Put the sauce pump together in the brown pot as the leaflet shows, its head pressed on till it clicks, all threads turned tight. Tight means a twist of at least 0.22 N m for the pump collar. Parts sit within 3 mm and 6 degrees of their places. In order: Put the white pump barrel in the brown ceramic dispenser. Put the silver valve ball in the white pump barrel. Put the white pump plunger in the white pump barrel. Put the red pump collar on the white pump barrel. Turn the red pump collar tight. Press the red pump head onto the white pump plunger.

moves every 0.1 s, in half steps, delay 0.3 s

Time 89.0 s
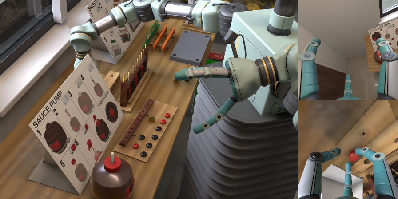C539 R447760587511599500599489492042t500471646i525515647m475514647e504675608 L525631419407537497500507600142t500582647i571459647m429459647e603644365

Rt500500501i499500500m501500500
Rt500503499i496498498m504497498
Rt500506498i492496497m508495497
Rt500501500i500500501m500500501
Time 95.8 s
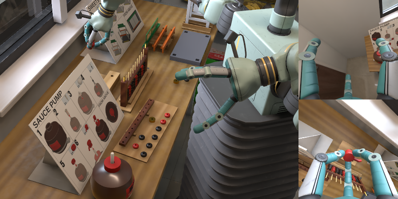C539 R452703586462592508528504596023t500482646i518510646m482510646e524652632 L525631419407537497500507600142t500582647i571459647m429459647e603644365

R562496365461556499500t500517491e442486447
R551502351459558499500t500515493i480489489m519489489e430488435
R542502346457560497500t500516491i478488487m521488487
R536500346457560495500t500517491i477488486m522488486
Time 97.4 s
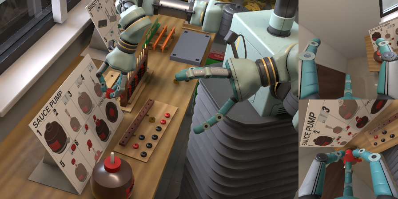C539 R477695497472594484596527489022t500482646i518510646m483510646e490653578 L525631419407537497500507600142t500582647i571459647m429459647e603645365

R507506426505514481500i483491491
R508508428507512483500
R506510432507510484500
R509510434508510486500
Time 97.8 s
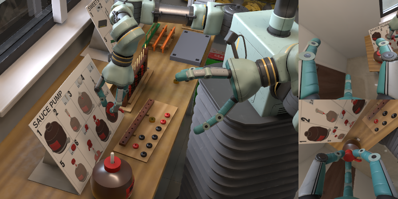C539 R478697482483598487596514477023t500482646i518511646m483510646e488654560 L525631419407537497500507600142t500582647i571459647m429459647e603645365

R507512438506508489500
R508516440506508489500
R506522442508506490500
R506528444508504490500
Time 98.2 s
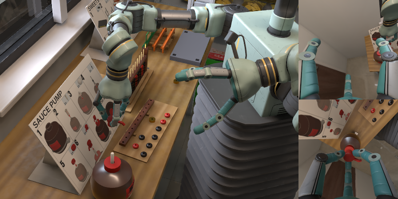C539 R479699469492599493596506472023t500482646i518511646m483510646e489653545 L525631419407537497500507600142t500582647i571459647m429459647e603645365

R506536454507502493500
R505540469505502495500
R504536485
R501528496
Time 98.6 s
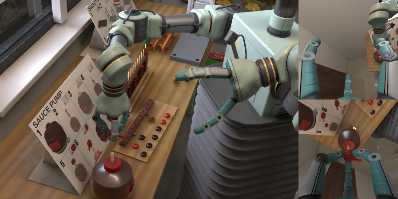C539 R480703459498600498595501469023t500482646i518511646m483510646e492654531 L525631419407537497500507600142t500582647i571459647m429459647e602644365

R500516502
hold
hold
hold
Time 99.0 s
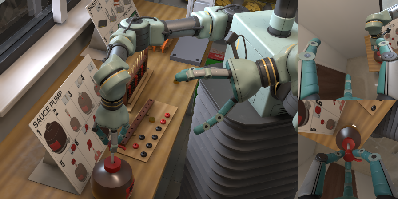C539 R481710456500600500595500468023t500482646i518511646m483510646e494657525 L525631419407537497500507600142t500582647i571459647m429459647e602644365

hold
hold
hold
R501498506
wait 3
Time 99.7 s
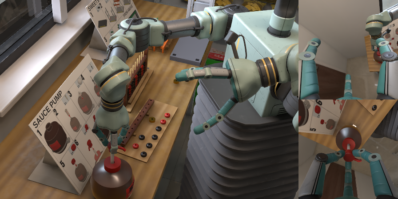C539 R481710456500600500595500468023t500482646i518511646m483510646e494658525 L525631419407537497500507600142t500582647i571459647m429459647e602644365

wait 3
R503502504502504498500t500513494i480490489m519490490
R500508502506508497500t500514493i479490488m520490489
R502512502
R502514502
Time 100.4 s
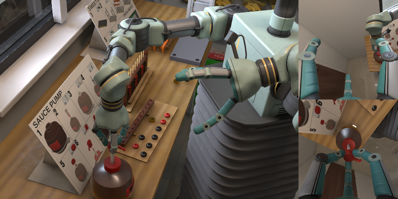C539 R481710456500600500595500468023t500482646i518511646m483510646e494658525 L525631419407537497500507600142t500582647i571459647m429459647e602644365

R503514504
R501516504
R501520504
R501522504
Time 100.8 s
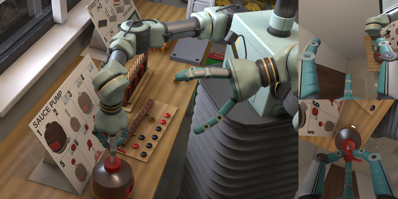C539 R481713456501600503594500465023t500482646i517511646m483510646e495659523 L525631418407537497500507600142t500582647i571459647m429459647e602644365

R503526504t500515493i478489488m521489488
R503530504t500517491i476487485m524488485
R503528504t500519490i474486483m527486483
Rt500520489i472485482m527486482
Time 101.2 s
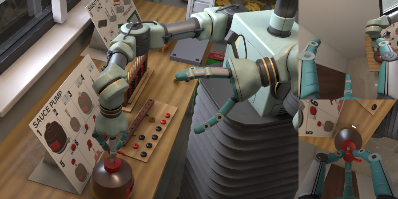C539 R481716456501600502594500465023t500482646i517511646m482510646e495661524 L525631419407537497500507600142t500582647i571459647m429459647e602644365

Rt500521489i474484483m526484483
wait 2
R503500504
R503486504
R503476504
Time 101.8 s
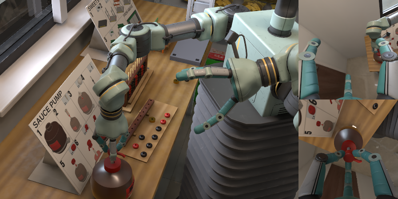C539 R481717456501600502594500465022t500483645i517510645m483510645e495662524 L525631419407537497500507600142t500582647i571459647m429459647e602645365

R503468504t500519490i476486485m524486485
R503472504t500515493i481489490m519489490
hold
R503490504t500516492i480488488m521488488
